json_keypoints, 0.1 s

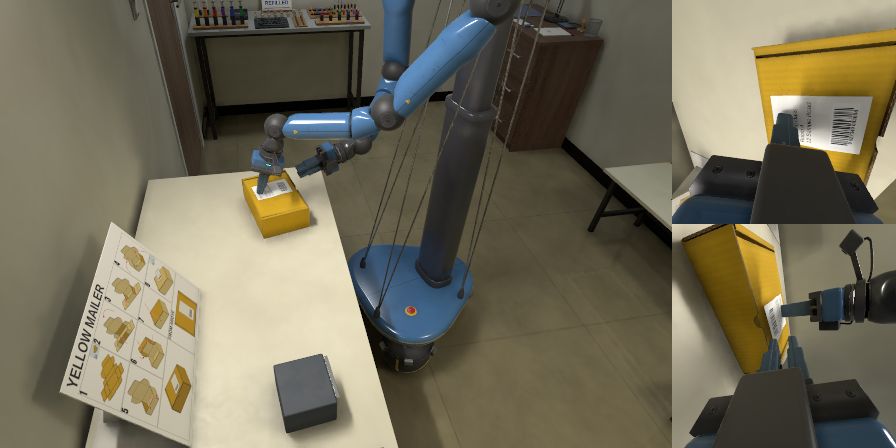R 454 -84 114, 97 1 -23, 23 0 97, 14. L 597 -70 91, 30 -8 -95, -92 26 -31, 0. Base. Camera 859 1070 929, -32 -69 -65, -91 41 2
{"right": {"points": [337.1, -85.1, 141.4, 450.0, -83.6, 97.3, 457.8, -83.5, 130.7]}, "left": {"points": [561.0, -60.7, 205.3, 587.7, -67.8, 88.1, 606.0, -72.9, 94.3]}, "base": [0.0, 0.0, 0.000]}

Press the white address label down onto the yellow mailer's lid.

{"right": {"points": [300.0, -107.1, 153.8, 413.0, -106.0, 110.0, 420.7, -105.9, 143.4]}, "left": {"points": [553.1, -60.8, 209.1, 579.3, -67.9, 91.8, 597.8, -73.1, 98.0]}, "base": [0.2, 0.1, 0.000]}
